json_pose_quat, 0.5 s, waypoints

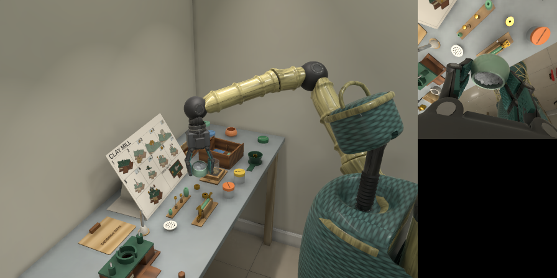R 637 12 209, -18 15 -97, -62 -78 -1, 66. Camera -162 896 956, 58 -67 -46, -77 -64 -2
{"arm": {"position": [0.637, 0.012, 0.209], "rotation": [0.042, -0.937, 0.328, 0.110], "gripper": 0.066}}

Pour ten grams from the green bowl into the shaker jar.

{"arm": {"position": [0.695, -0.099, 0.209], "rotation": [0.007, -0.890, 0.455, 0.008], "gripper": 0.050}}
